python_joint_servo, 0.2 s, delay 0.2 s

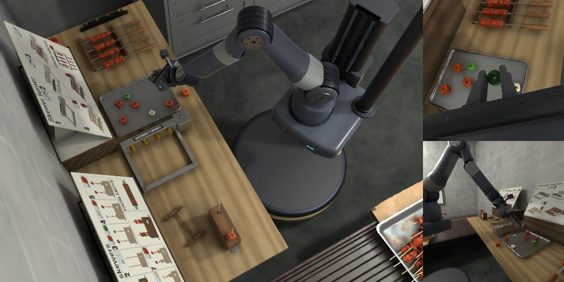R joints 56 48 93 82 -21 119, 323 -526 135, 7 -72 -69, -100 -10 0, 22. Torso joints 525. Base. Camera 904 178 1621, -31 -23 -92, -62 78 2
arm.servo_j([0.975, 0.832, 1.616, 1.438, -0.358, 2.072])
arm.gripper.move(0.022)
torso.move(0.525)
base.move(0.000, 0.000, 0.000)

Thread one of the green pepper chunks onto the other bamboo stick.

arm.servo_j([0.855, 0.630, 1.815, 1.369, -0.304, 2.079])
arm.gripper.move(0.016)
